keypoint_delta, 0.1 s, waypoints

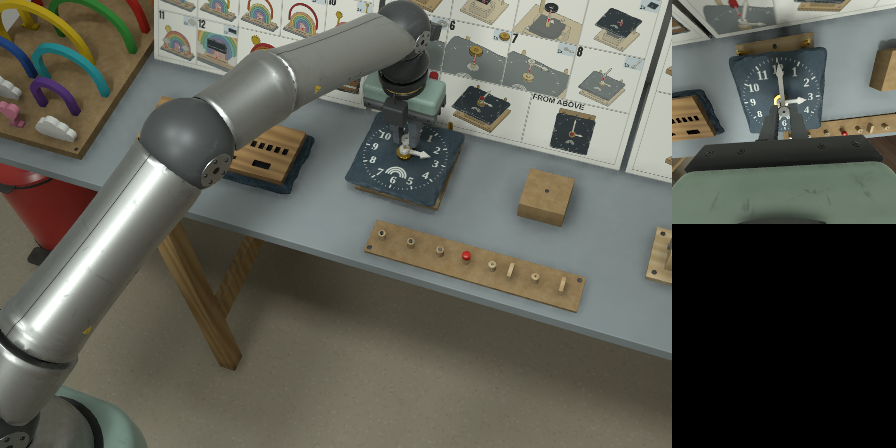R 10 1041 818, 1 100 0, 91 0 -41, 15. Camera 1150, -8 84 54, 100 9 0

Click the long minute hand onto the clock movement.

R497507503513500494486500507
